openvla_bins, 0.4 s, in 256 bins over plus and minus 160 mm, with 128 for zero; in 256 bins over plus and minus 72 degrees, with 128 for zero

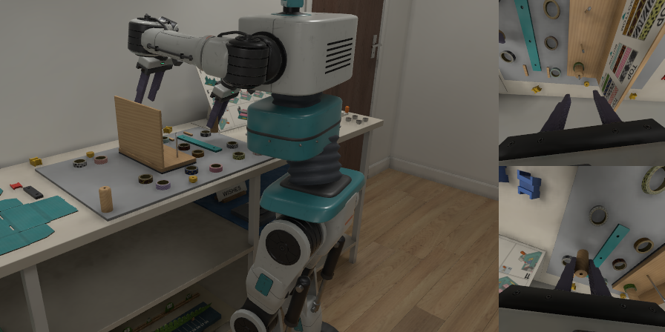R -137 -162 1660, -38 77 52, -47 33 -82, 29. L -357 -231 1505, -38 76 53, -48 32 -81, 56. Base. Camera 1359, 2 -93 -38

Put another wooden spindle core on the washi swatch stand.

81 117 73 128 120 125 1 125 111 63 126 106 113 111 128 128 128
